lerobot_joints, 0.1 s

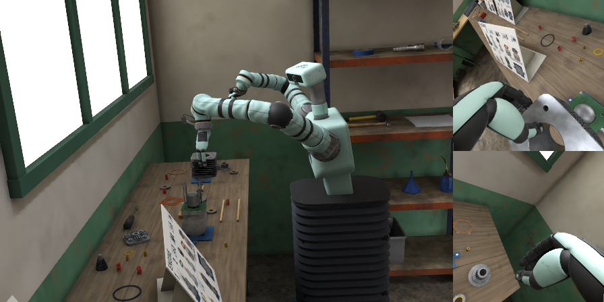R joints 115 98 -78 117 -154 137 -136, 446 -401 333, 8 -3 -100, 50 -87 7, 6, tips 13 30 104, 18 49 106, 4 49 105. L joints 134 74 -116 80 -117 125 -111, 524 366 311, -1 -32 -95, 1 -95 32, 20, tips 13 -24 104, 19 -56 106, 4 -57 105. Torso joints 227. Base. Camera 301 2204 886, 7 -96 -28, -100 -5 -7
{"right_j1.pos": 114.8, "right_j2.pos": 98.2, "right_j3.pos": -77.6, "right_j4.pos": 116.5, "right_j5.pos": -154.5, "right_j6.pos": 136.8, "right_j7.pos": -135.7, "right_grip.pos": 8, "right_thumb_x.pos": 12.7, "right_thumb_y.pos": 30.0, "right_thumb_z.pos": 104.1, "right_index_x.pos": 17.8, "right_index_y.pos": 48.9, "right_index_z.pos": 105.8, "right_middle_x.pos": 3.9, "right_middle_y.pos": 49.2, "right_middle_z.pos": 105.3, "left_j1.pos": 134.5, "left_j2.pos": 74.1, "left_j3.pos": -115.9, "left_j4.pos": 79.6, "left_j5.pos": -116.6, "left_j6.pos": 124.7, "left_j7.pos": -111.5, "left_grip.pos": 25, "left_thumb_x.pos": 13.2, "left_thumb_y.pos": -23.8, "left_thumb_z.pos": 104.3, "left_index_x.pos": 19.2, "left_index_y.pos": -56.3, "left_index_z.pos": 105.9, "left_middle_x.pos": 4.2, "left_middle_y.pos": -57.3, "left_middle_z.pos": 105.4, "t1.pos": 227.4, "forward.pos": 0.0, "left.pos": 0.0, "turn_left.pos": 0.0}

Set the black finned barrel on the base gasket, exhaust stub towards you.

{"right_j1.pos": 114.8, "right_j2.pos": 98.5, "right_j3.pos": -77.5, "right_j4.pos": 116.9, "right_j5.pos": -154.3, "right_j6.pos": 136.7, "right_j7.pos": -135.7, "right_grip.pos": 8, "right_thumb_x.pos": 12.7, "right_thumb_y.pos": 30.1, "right_thumb_z.pos": 104.1, "right_index_x.pos": 17.8, "right_index_y.pos": 48.8, "right_index_z.pos": 105.8, "right_middle_x.pos": 3.9, "right_middle_y.pos": 49.0, "right_middle_z.pos": 105.2, "left_j1.pos": 131.0, "left_j2.pos": 68.3, "left_j3.pos": -115.2, "left_j4.pos": 68.2, "left_j5.pos": -114.1, "left_j6.pos": 123.8, "left_j7.pos": -116.0, "left_grip.pos": 6, "left_thumb_x.pos": 17.3, "left_thumb_y.pos": -57.8, "left_thumb_z.pos": 87.2, "left_index_x.pos": 16.5, "left_index_y.pos": -30.8, "left_index_z.pos": 95.3, "left_middle_x.pos": 3.7, "left_middle_y.pos": -43.8, "left_middle_z.pos": 99.7, "t1.pos": 227.8, "forward.pos": 0.0, "left.pos": -0.1, "turn_left.pos": 0.0}
